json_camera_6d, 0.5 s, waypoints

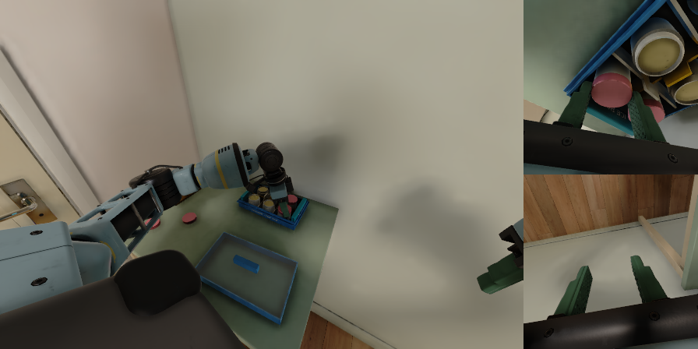R 348 160 235, 6 77 63, -89 -24 39, 50. L 83 116 610, 30 81 51, 3 -54 84, 46. Base. Head 41 32. Camera 802, 0 -85 -53
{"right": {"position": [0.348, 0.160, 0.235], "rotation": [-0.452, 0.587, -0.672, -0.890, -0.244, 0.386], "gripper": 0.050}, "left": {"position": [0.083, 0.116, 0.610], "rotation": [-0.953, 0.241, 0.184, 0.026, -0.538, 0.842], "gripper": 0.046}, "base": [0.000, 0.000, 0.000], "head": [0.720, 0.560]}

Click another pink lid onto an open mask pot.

{"right": {"position": [0.349, 0.159, 0.236], "rotation": [-0.452, 0.586, -0.672, -0.890, -0.244, 0.386], "gripper": 0.050}, "left": {"position": [0.083, 0.109, 0.606], "rotation": [-0.957, 0.231, 0.177, 0.027, -0.533, 0.846], "gripper": 0.037}, "base": [0.000, 0.000, 0.000], "head": [0.721, 0.560]}
